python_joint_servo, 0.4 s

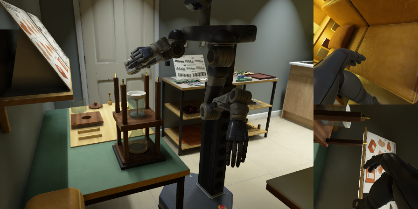R joints 22 70 -68 134 15 -98 4, 443 -41 375, 80 -27 -54, 45 86 24, 74, tips 15 2 124, 24 91 126, 7 91 125, -10 40 66, -21 39 59. L joints 84 -6 -8 123 17 -84 -27, 223 481 86, 0 0 -100, -70 -72 0, 96, tips 15 12 123, 21 -106 124, 4 -106 125, -13 -107 122, -28 -104 102. Torso joints 615. Base. Camera 810 1046 547, -41 -86 -32, -90 43 0
right.servo_j([0.383, 1.225, -1.183, 2.342, 0.266, -1.711, 0.073])
right.gripper.move(0.074)
right.move_thumb(0.015, 0.002, 0.124)
right.move_index(0.024, 0.091, 0.126)
right.move_middle(0.007, 0.091, 0.125)
right.move_ring(-0.010, 0.040, 0.066)
right.move_little(-0.021, 0.039, 0.059)
left.servo_j([1.460, -0.107, -0.133, 2.151, 0.298, -1.472, -0.475])
left.gripper.move(0.096)
left.move_thumb(0.015, 0.012, 0.123)
left.move_index(0.021, -0.106, 0.124)
left.move_middle(0.004, -0.106, 0.125)
left.move_ring(-0.013, -0.107, 0.122)
left.move_little(-0.028, -0.104, 0.102)
torso.move(0.615)
base.move(0.000, 0.000, 0.000)

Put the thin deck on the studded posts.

right.servo_j([0.506, 1.138, -1.073, 2.262, 0.336, -1.699, 0.133])
right.move_index(0.023, 0.092, 0.126)
right.move_ring(-0.010, 0.040, 0.065)
left.servo_j([1.460, -0.110, -0.133, 2.149, 0.298, -1.467, -0.477])
torso.move(0.616)
